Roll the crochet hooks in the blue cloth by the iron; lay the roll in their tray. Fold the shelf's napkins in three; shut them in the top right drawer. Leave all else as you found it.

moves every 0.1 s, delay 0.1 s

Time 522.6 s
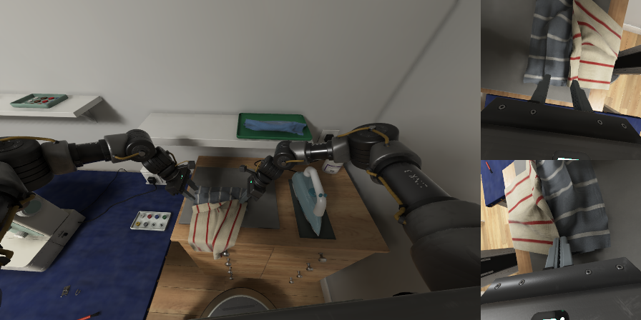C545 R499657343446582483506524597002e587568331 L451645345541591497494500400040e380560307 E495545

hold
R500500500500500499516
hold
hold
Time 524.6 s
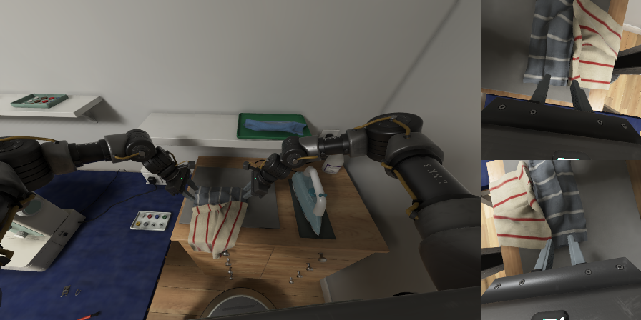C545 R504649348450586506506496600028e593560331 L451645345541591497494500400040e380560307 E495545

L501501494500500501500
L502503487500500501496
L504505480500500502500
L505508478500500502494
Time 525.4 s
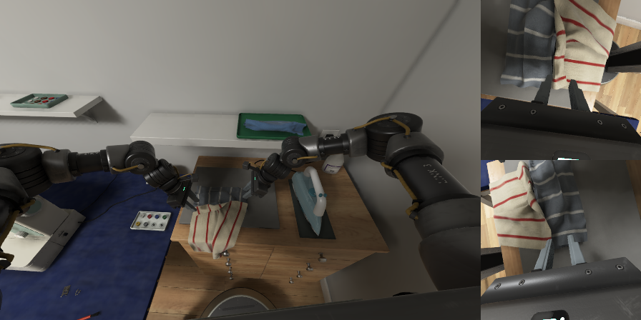C545 R504648348450586506506497600028e593560331 L454651333537593498494500400033e379563306 E495545

L503518494
L503520496501500501497
L502518498501500501500
L501514499501500501497
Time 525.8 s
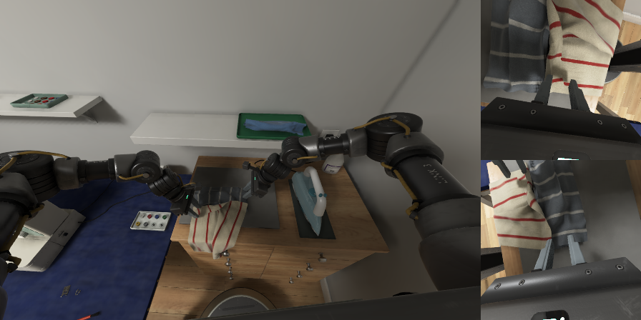C545 R504648348450586506506497600028e593560331 L455660331535594499494501400030e381569306 E495545

L500508499
hold
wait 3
L500502501500500500497
L500502502500500500494
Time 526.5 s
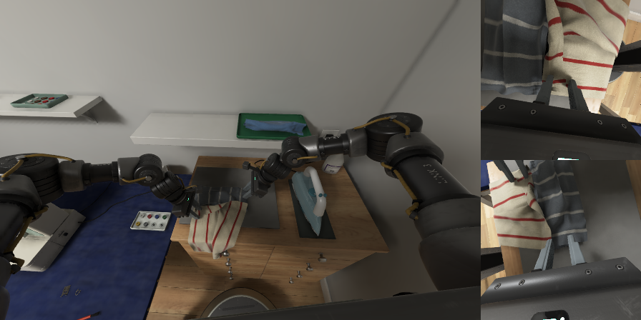C545 R504648348450586506506497600028e593560331 L455661331535594499494502400030e381570306 E495545

hold
L500502502500500500497
L500502503
L500502503500500500497
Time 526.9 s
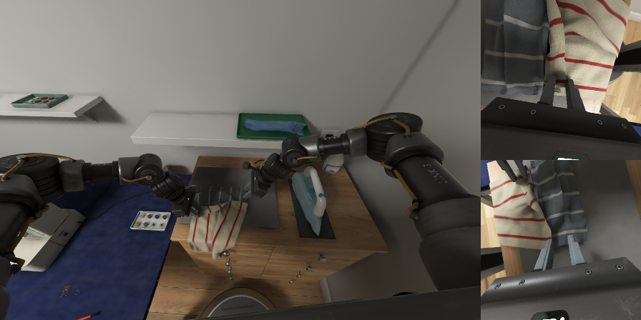C545 R504648348450586506506496600028e593560331 L455661331535594499494502400021e381570307 E495545

L500502504
L500502503500500500497
L500502503
L500502503
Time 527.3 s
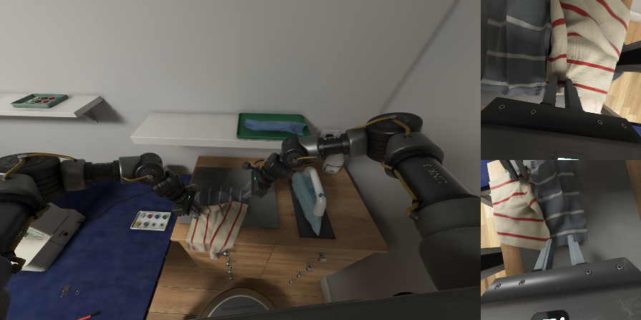C545 R504648348450586506506496600028e593560331 L455661332535594499494501400015e382570307 E495545

L500502503500500500497
hold
hold
hold
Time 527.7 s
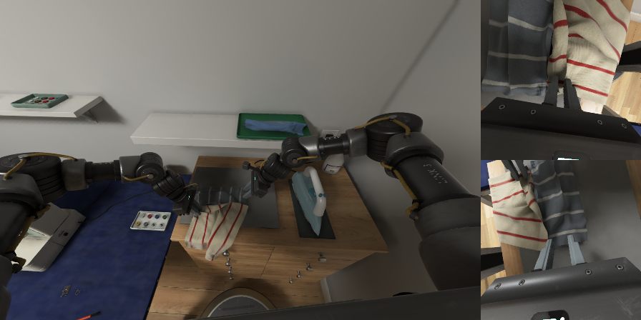C545 R504648348450586506506496600028e593560331 L455661333535594499494501400012e382570307 E495545

hold
hold
hold
hold
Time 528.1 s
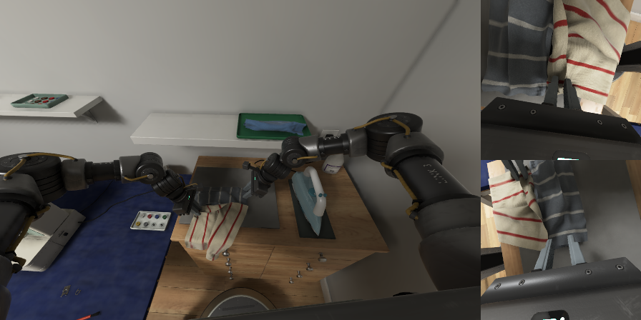C545 R504648348450586506506496600028e593560331 L455661333535594499494501400012e382570307 E495545

hold
hold
hold
hold
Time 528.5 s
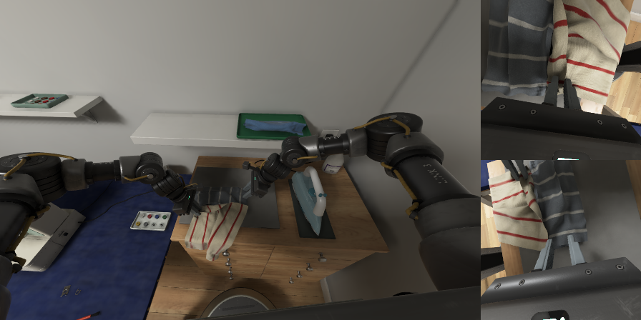C545 R504648348450586506506496600028e593560331 L455661333535594499494501400012e382570307 E495545

hold
L500502502500500501497
L500502503500500501504
L500502504
hold
L499502503
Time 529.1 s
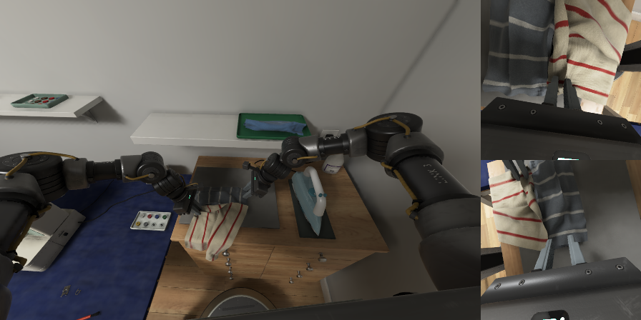C545 R504648348450586506506496600028e593560331 L455661333534594499494501400012e382570308 E495545

hold
hold
L500502501500500500504
hold
hold
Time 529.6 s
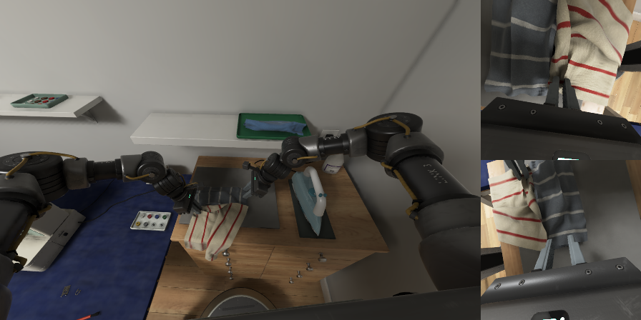C545 R504648348450586506506496600028e593560331 L456661334534594499494501400009e383570308 E495545

hold
L499500502499500499500
L499497503497500499500
L499495505494500498500
L499493506493500498500
L499492507493499498500
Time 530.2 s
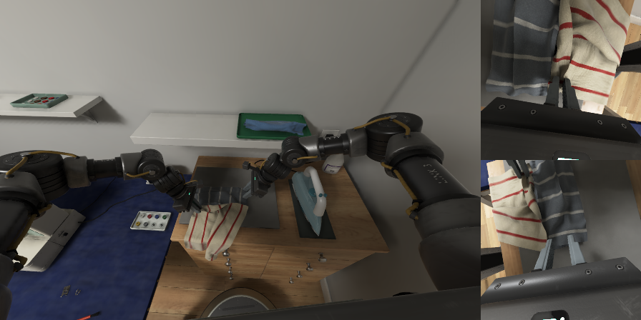C545 R504648348450586506506497600028e593560330 L455660335536593494494496400009e384569308 E495545

L499492508494499498500
L499493508494500498500
L500494509494500498500
L500495510494500499500
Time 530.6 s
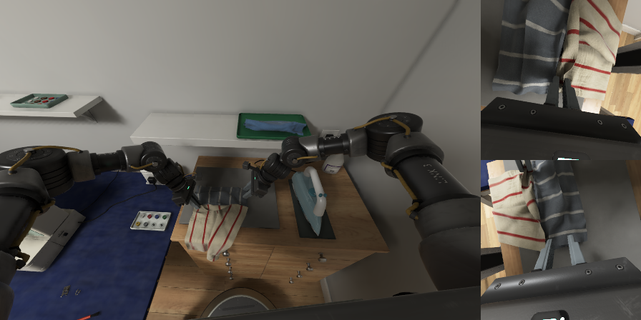C545 R504648348450586506506497600028e593560331 L455657338539591485494487401009e387567311 E495545

L499498510494500499500
L499499509494500498500
L499500508494499498500
L500500507495499499500
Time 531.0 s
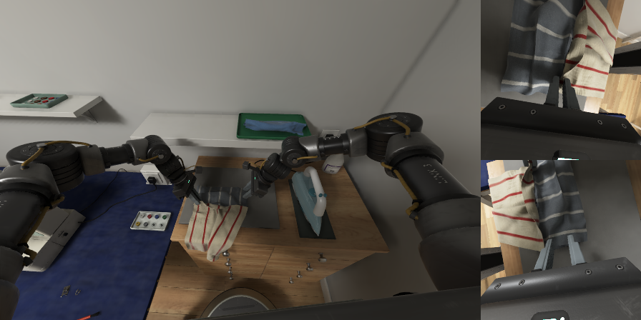C545 R504648348450586506506497600028e593560330 L454656342541588477494478403009e392567313 E495545

L500501506497500499500
hold
hold
hold
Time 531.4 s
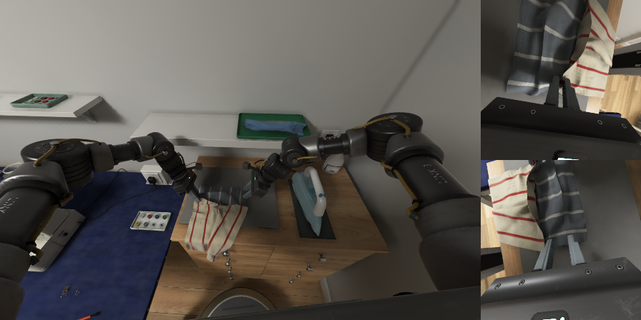C545 R504648348450586506506497600028e593560330 L454656344542587474494474404009e395567315 E495545

hold
hold
hold
hold
L500500501501500501510
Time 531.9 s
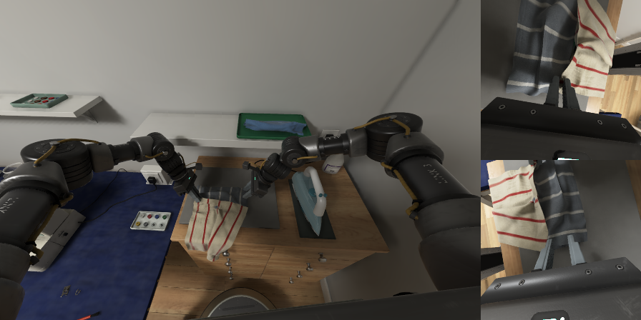C545 R504648348450586506506497600028e593560330 L454656344542587474494474404009e395567315 E495545

L500500502502500502512
L500500503504501503500
L500501504505501504515
L500501504506501504500
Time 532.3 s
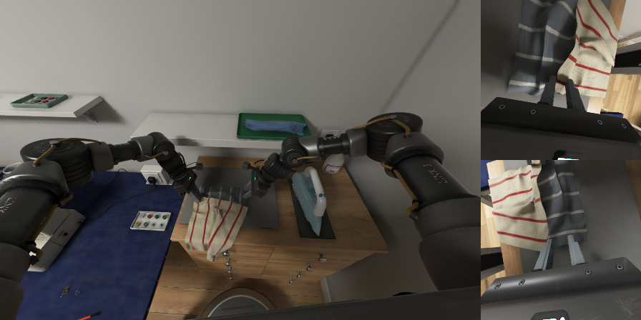C545 R504648348450586506506497600028e593560331 L454656345539589477494478403028e395566315 E495545

L501500504506501504506
L500500503505500503500
L500500502503500502500
L500500501502500502500
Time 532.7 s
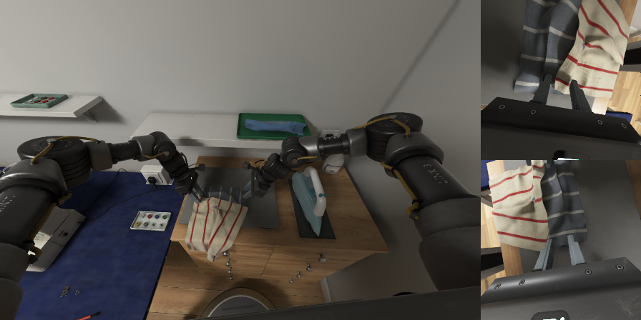C545 R504648348450586506506497600028e593560331 L454657347535592484494485401036e394565315 E495545

L500500501
hold
hold
hold
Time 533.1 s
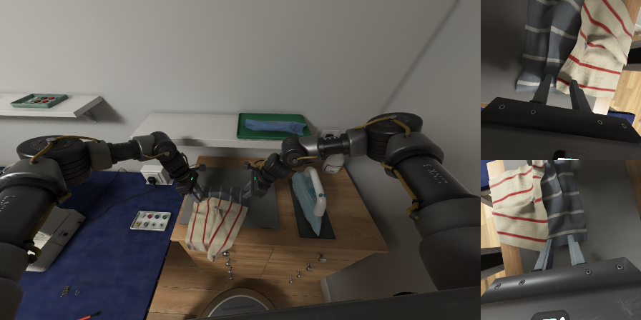C545 R504648348450586506506497600028e593560330 L454657347533593485494486401036e395565315 E495545

L500504499502500502500
L500507498505501504500
L500508498507501505500
L500508499507500505500
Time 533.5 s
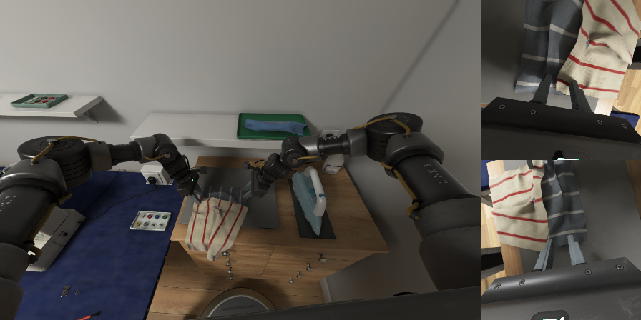C545 R504648348450586506506497600028e593560330 L454659347530595489494491401036e395565315 E495545

L500508499507500505500
L500507499506501505500
L500504499504500503500
hold
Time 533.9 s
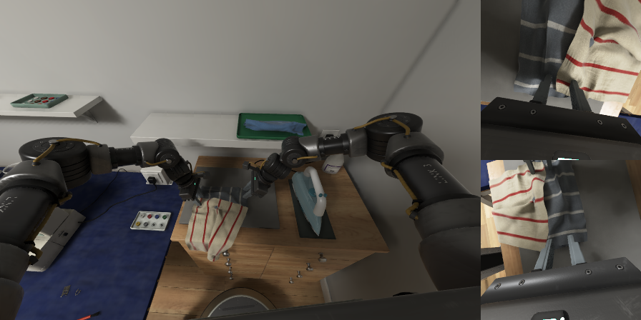C545 R504648348450586506506497600028e593560331 L454661347523597499494500400036e394566315 E495545

hold
hold
L500502498499500500495
L500502497
L499502496499500500494
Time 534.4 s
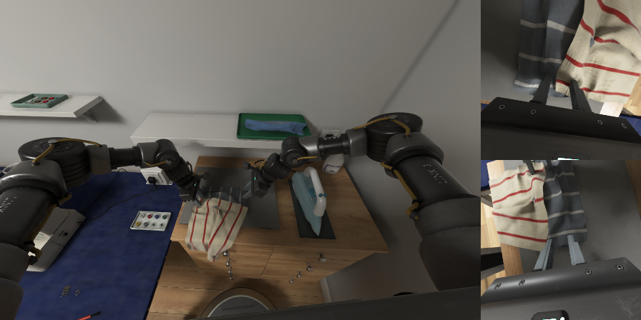C545 R504648348450586506506497600028e593560331 L454661346523597499494500400036e394566315 E495545

L499502496
L499502496
L500502496
L500502496500500500494
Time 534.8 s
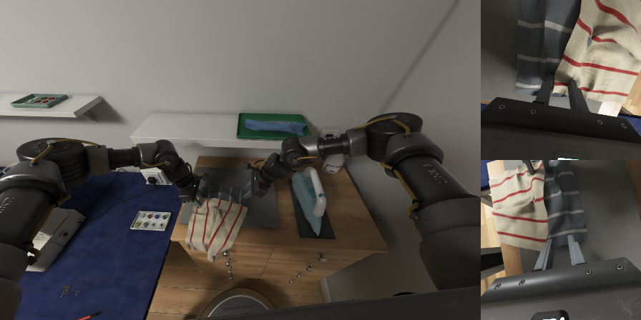C545 R504648348450586506506497600028e593560331 L454661345523597499494500400030e394566314 E495545

L499502496
L499502496499500500494
L499502496
L500502497499500500494
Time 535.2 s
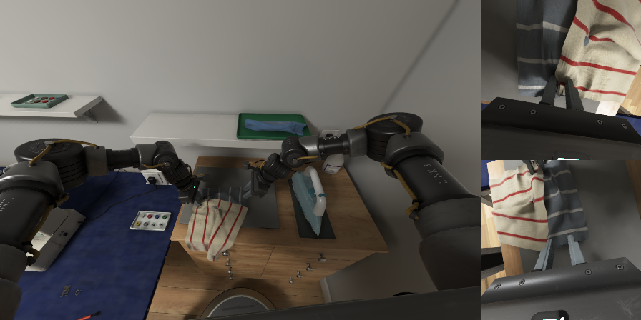C545 R504648348450586506506497600028e593560331 L454661344523597499494500400018e393566314 E495545

L500502496
L500502498500500500496
hold
L499502499500500500497
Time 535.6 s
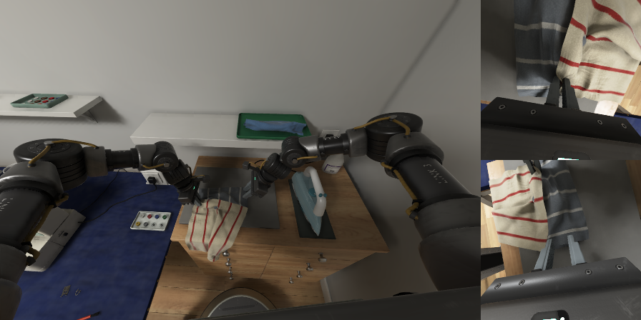C545 R504648348450586506506497600028e593560331 L454661343523597499494500400007e393566314 E495545

hold
L500502499500500500497
hold
hold
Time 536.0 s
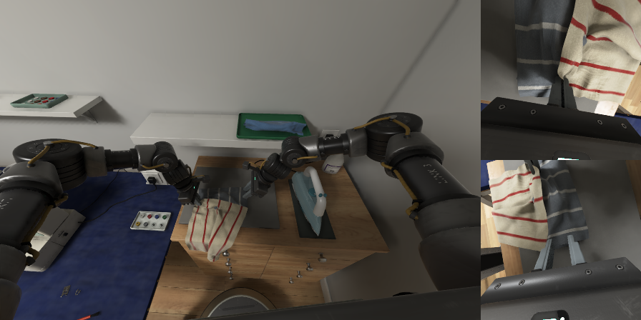C545 R504648348450586506506497600028e593560331 L454661343523597499494501400002e392566314 E495545

L500502499499500500504
hold
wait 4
L499500499
L499497499
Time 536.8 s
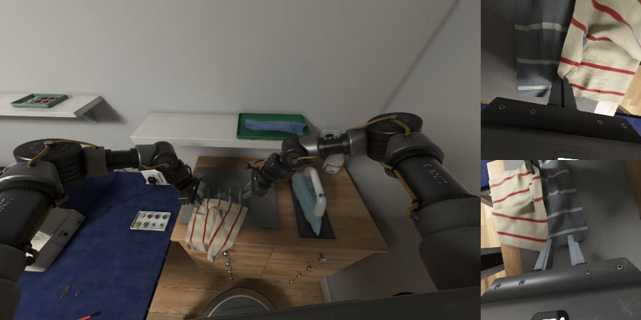C545 R504648348450586506506497600028e593560331 L454661343522597499494500400002e392566314 E495545

L499494500
L500492500
L500491500
L499491500
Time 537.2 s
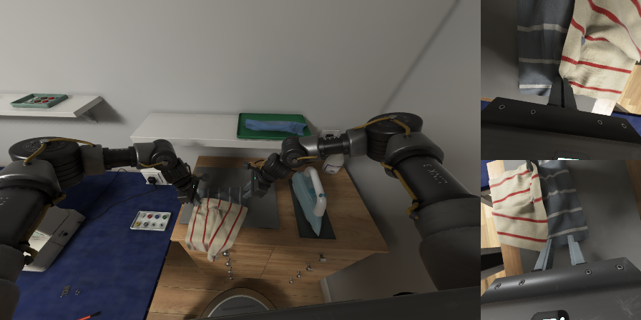C545 R504648348450586506506497600028e593560331 L454659343523597499494500400002e392565314 E495545

L499493500
L499494501
hold
hold
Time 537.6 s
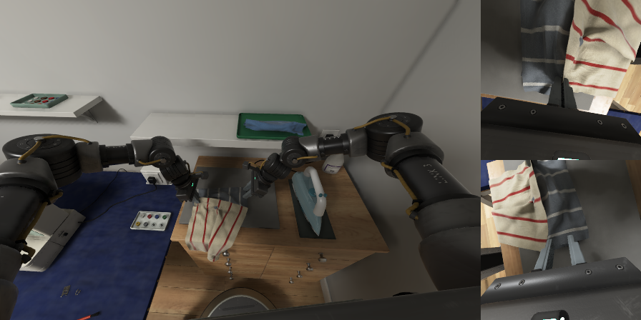C545 R504648348450586506506497600028e593560331 L454656343523597499494500400002e391563314 E495545

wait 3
R500499500
R500496500e498493501 Le501496501
R500492500e498489501 L500501499e502495501
R500488499e499488500 Le502495500
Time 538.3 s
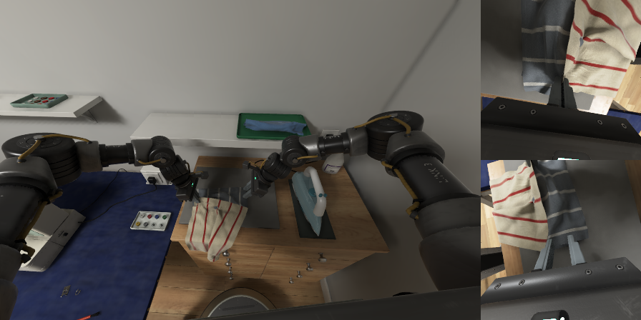C545 R504648348450586506506497600028e592558331 L454657343523597498494500400002e392562314 E495545

R500486499e499487500 Le503496500
R500484499e499484500 Le503495500
R500482500e499482500 Le504495500
R500480500e499480500 Le504493499
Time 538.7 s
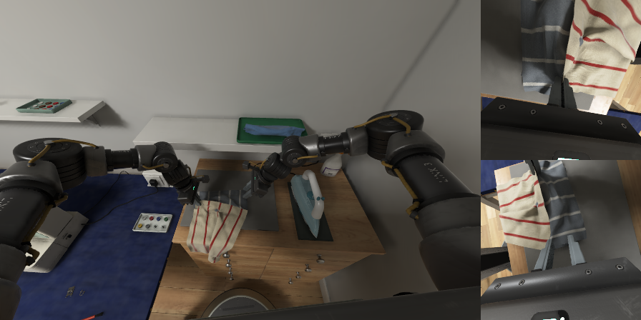C545 R504648348450586506506497600028e592558331 L454664343522597498494500400002e393567314 E495545

R500479500e499479500 Le505492499
R500479500e499479500 Le505493499
R500479500e499479500 Le505493499
R500480500e500480500 Le505493499
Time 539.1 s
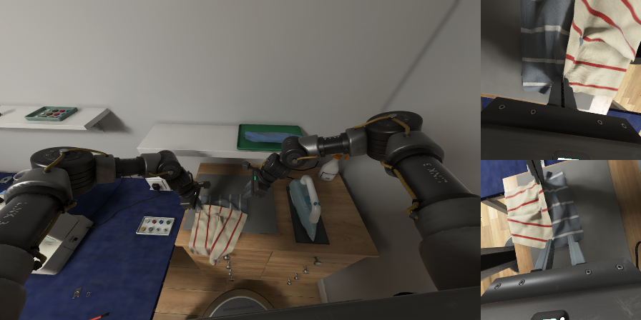C545 R504649348450586506506497600028e592559331 L454674343523597498494500400002e395574314 E495545

R500480500e500481500 Le505493499
R500482500e500483500 Le505494499
R500484500e500485500 L500499500e504494499
R500488499e499488500 L500499500e503496499
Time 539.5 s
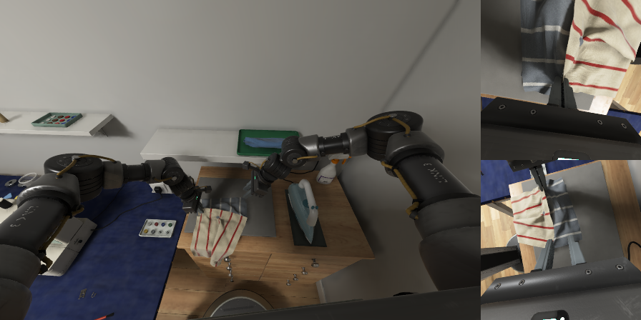C545 R504648348450586506506497600028e592559331 L454681343522597498494500400002e397578313 E495545

R500491499e499491500 Le502496499
R500494500
hold
hold
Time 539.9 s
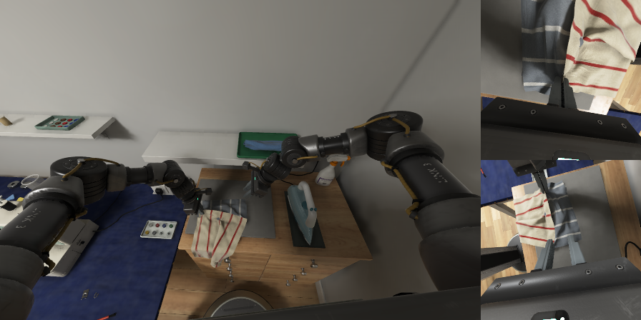C545 R504648348450586506506497600028e592559331 L454683343523597499494500400002e398580313 E495545

hold
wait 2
R503500488500502499500
R508501476499504498505
R512503464499505497500
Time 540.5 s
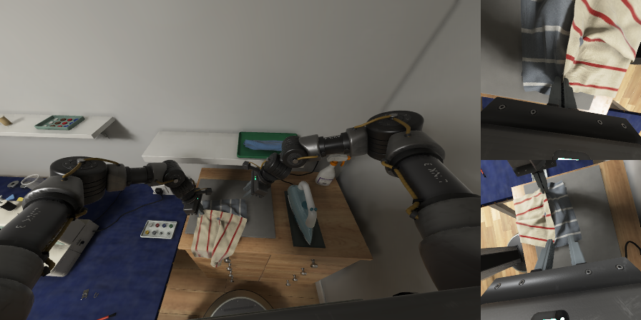C545 R504648346451587507507497600028e593559330 L454683343523597499494500400002e398580313 E495545

R514504457499506497508
R515507452498507496500
R516510453498507496511e504508498
R516512455498507496500e499509499
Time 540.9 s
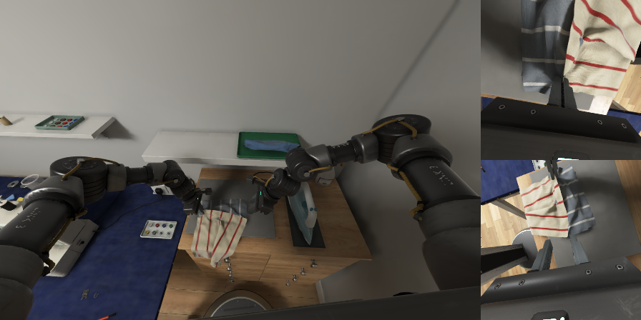C545 R510650329455589509516498599036e597561329 L454683343523597499494500400002e398580313 E495545

R515513457498507496503e495512500 L500500500
R515515459498507496500e493515501
R515516460498508497503e491518500
R515517462498509497500
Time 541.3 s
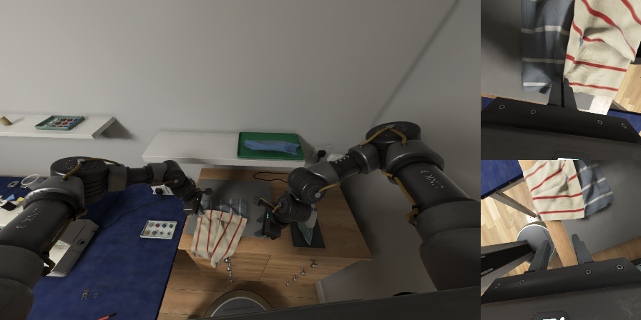C545 R516656311461592511526499597043e596566329 L454683343523597499494500400002e398580313 E495545

R515519464498510497500
R515525464499512497500
R514531465499513498504
R514536465499514499500
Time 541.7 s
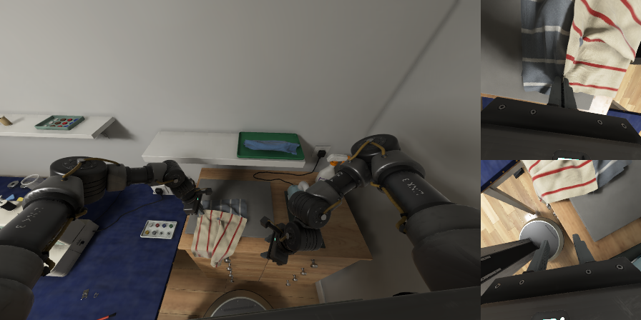C545 R523666294467593515542500591050e591582326 L454683343523597499494500400002e398580313 E495545

R514539467499514499500e524561462
R513539470499513499500e539561448
R513538473499512499504e550555435
R512535477499511499500e553547425
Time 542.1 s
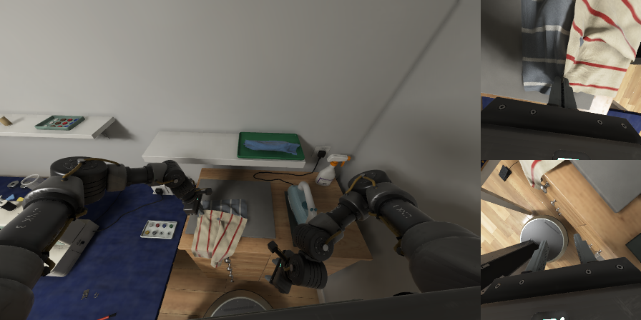C545 R529682281472594519559501581054e604606307 L454683343523597499494500400002e398580313 E495545

R512532482500511499500e545540422
R512530486500511499500e529530433
R513530489499512499500e513521455
R512529491498514499500
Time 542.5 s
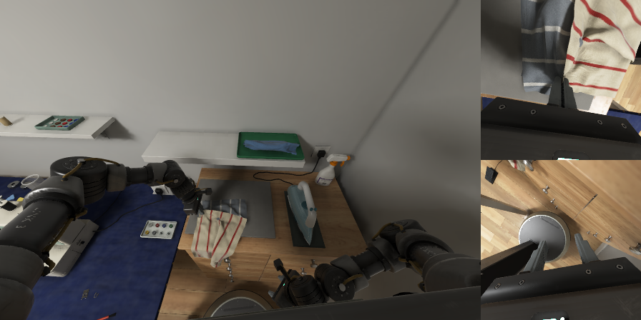C545 R533695273478595521570501571054e615618285 L453683343522597499494500400002e398580313 E495545

R512530492496515499500
R512530492495516499500
R513529492494516499500
R512526491494516499500
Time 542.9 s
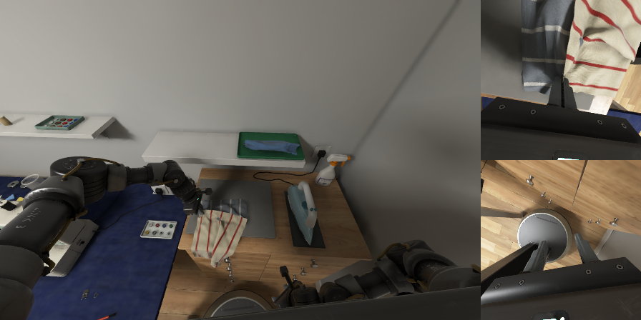C545 R539707268484597520584502555054e617623275 L454683343523597498494500400002e398580313 E495545

R512524491493516499500
R511521493493515499500
R512516495493516499500
R512511496495515499500
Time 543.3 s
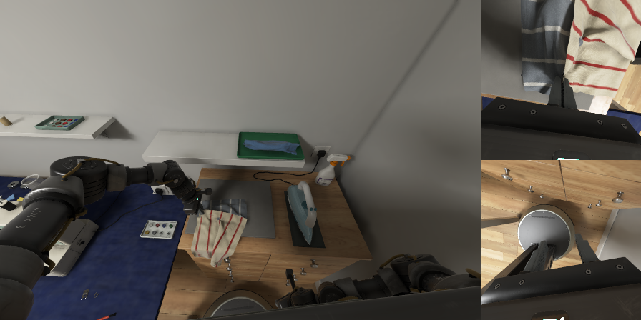C545 R544718265489598514594506534054e617626268 L454683343523597499494500400002e398580313 E495545

R511507499502514499500
R510504502508512498500
R510501504512511497500
R510500505513511497500
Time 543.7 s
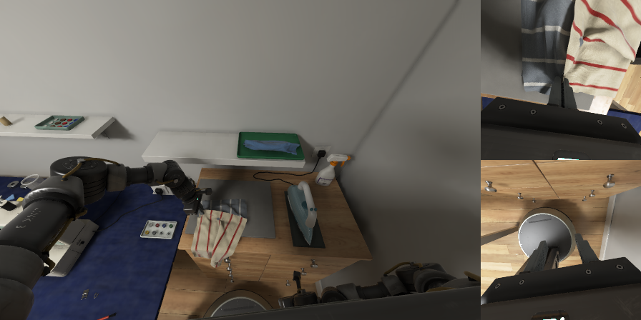C545 R549721265495598518599503512054e617627264 L454683343522597499494500400002e398580313 E495545

R511500506514511497500
R512500508514511497500
R513500508514511497500e474517492
R514499508514512497500e477518480
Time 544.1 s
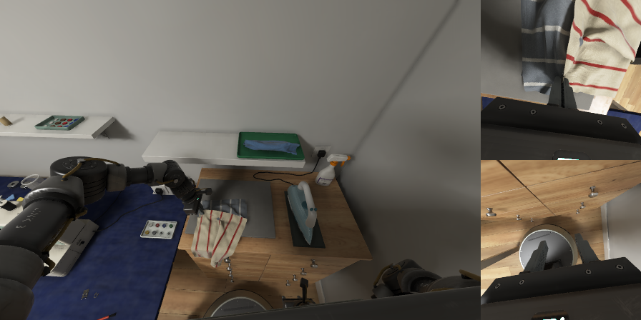C545 R554721267503593537600499496054e608633264 L454683343523597499494500400002e398580313 E495545

R514499506513511497500e483516468
R516498507513510496500e494512449
R525495509514508495500e503505436
R533492510514507493500e507499438
